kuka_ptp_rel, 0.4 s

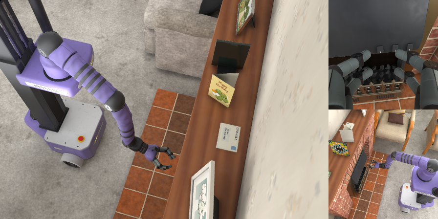R joints 19 108 -4 67 -15 -64 96, 667 -177 506, 92 -8 -37, -9 -100 0, 40, tips 19 -28 147, 18 28 146, -18 28 146, -18 -28 146. Torso joints 527. Camera 799 -803 2273, -12 46 -88, 96 27 1

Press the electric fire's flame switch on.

PTP_REL {A1 -0.01, A2 0.44, A3 -0.17, A4 -0.62, A5 0.01, A6 0.12, A7 0.22}
GRIP(40.4)
SET_torso({t1 -33.8})
